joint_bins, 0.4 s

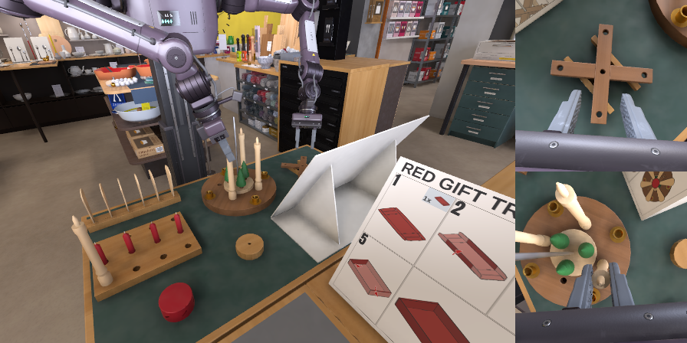R joints 87 29 -115 101 -45 -7 -94, 453 -19 175, 11 32 -94, 95 -31 1, 18. L joints 67 81 -122 104 -10 1 -122, 383 334 83, 36 -36 -86, -71 -71 0, 46. Torso joints 889. Base. Camera 1029 -287 483, -73 46 -50, 54 84 -3

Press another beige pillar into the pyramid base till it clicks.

124 126 126 123 132 127 124 1 128 127 128 127 127 128 129 108 128 128 128 128
